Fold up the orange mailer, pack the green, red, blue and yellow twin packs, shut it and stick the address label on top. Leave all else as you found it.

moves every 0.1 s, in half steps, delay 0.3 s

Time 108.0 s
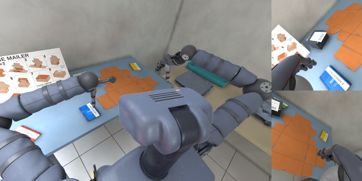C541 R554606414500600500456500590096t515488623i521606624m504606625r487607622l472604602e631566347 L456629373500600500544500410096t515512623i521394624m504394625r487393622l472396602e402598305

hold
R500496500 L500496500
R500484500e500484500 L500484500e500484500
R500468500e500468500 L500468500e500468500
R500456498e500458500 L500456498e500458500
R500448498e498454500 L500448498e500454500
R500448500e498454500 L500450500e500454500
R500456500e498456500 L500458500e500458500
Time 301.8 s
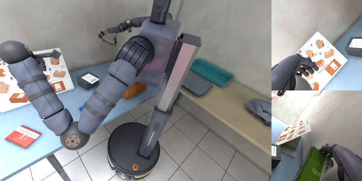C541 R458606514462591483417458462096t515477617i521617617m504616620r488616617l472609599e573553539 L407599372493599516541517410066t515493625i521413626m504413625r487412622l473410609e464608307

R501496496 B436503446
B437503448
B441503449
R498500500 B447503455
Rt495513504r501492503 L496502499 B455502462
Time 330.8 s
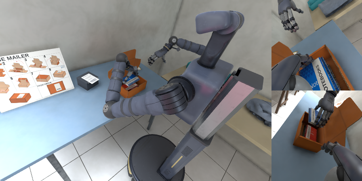C541 R564633497500600500411500454096t515468611i521625612m504626613r487626609l470622588e661592494 L510644446500600499435499424096t515524617i521385619m504385621r488385617l472394601e486636363

hold
hold
hold
hold
L497524503
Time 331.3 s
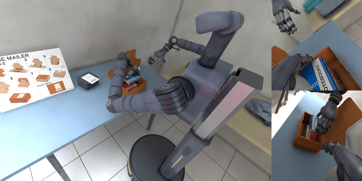C541 R564633497500600500411500454096t515468611i521625612m504626613r487626609l470622588e661592494 L512647454500600500430500429096t515524617i521385619m504385621r488386618l472394601e488635370

L492550506
L493564504
L498560500
L500552498
L500542500t497485504r501508503
L500532500
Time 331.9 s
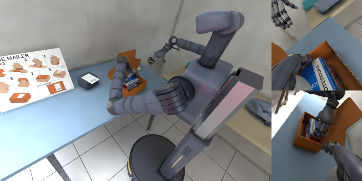C541 R564633497500600500411500454096t515468611i521625612m504626613r487626609l470622588e661592494 L510656455500600500430500429096t515524617i521385619m504385621r488386618l472394601e490638367

L500522500t502489504i500509503m500506501r501506502
Lt499497502i500503502m500502501r500502501
Lt499501499i500501500m500500499r500500499l500499499
Lt498502498i500499499m500498498r500498498l500498498
Lt498503498i500498498m500497498r500497498l500496497
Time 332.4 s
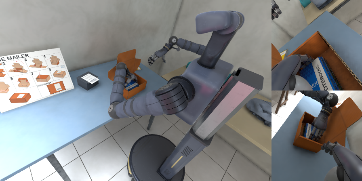C541 R564633497500600500411500454096t515468611i521625612m504626613r487626609l470622588e661592494 L511667455500600500430500429096t516523617i521384619m504385621r488385618l472394601e492642365

Lt500504496i500497497m500496497r500496497l500496497
Lt497507494i500491492m500492493r500492494l499486489
Lt500504495i500493494m500493494r500492494
L500500500t500502499i500496497r500494495
Lr500498498
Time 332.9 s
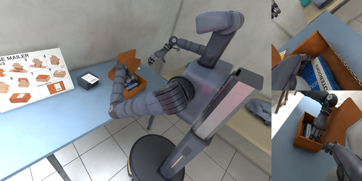C541 R564633497500600500411500454096t515468611i521625612m504626613r487626609l470622588e661592494 L511667455500600500430500429096t515529614i521381616m504381618r488382615l473393600e492642365

Lt500499501l499496496
hold
hold
R493508521500514498500t500497497i500503497m500503497r500503497l499502498 L502474499
R482516543501532496500 L503444497
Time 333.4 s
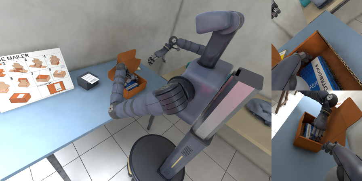C541 R564633497500600500411500454096t515468611i521625612m504626613r487626609l470622588e661592494 L511667455500600500430500429096t515532611i521375611m504374612r488374609l471381591e492642365

R467526562501548494500 L505416495
R452534573503558495500 L503404488
R437538575502564499500 L491424461500496498500e482486490
R427538575502566500500 L474454430501492496500
R417534571502566500500 L460474408501488496500
